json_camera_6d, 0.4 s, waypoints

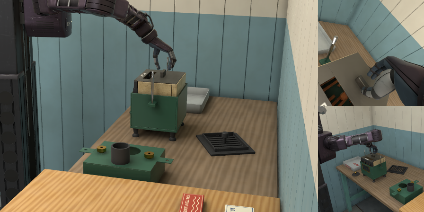R 18 -151 1881, 1 96 29, 100 -3 5, 27, tips 13 20 105, 17 59 106, 3 60 106, -11 60 103, -23 62 92. Base. Camera 683, 3 -95 -30
{"arm": {"position": [0.018, -0.151, 1.881], "rotation": [-0.057, -0.290, 0.955, 0.998, -0.028, 0.051], "gripper": 0.027, "thumb": [0.013, 0.020, 0.105], "index": [0.017, 0.059, 0.106], "middle": [0.003, 0.060, 0.106], "ring": [-0.011, 0.060, 0.103], "little": [-0.023, 0.062, 0.092]}, "base": [0.000, 0.000, 0.000]}

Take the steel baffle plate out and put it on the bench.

{"arm": {"position": [0.018, -0.128, 1.888], "rotation": [-0.049, -0.290, 0.956, 0.999, -0.023, 0.044], "gripper": 0.028, "thumb": [0.013, 0.019, 0.105], "index": [0.017, 0.060, 0.106], "middle": [0.003, 0.060, 0.106], "ring": [-0.011, 0.060, 0.103], "little": [-0.023, 0.062, 0.092]}, "base": [0.000, 0.000, -0.001]}
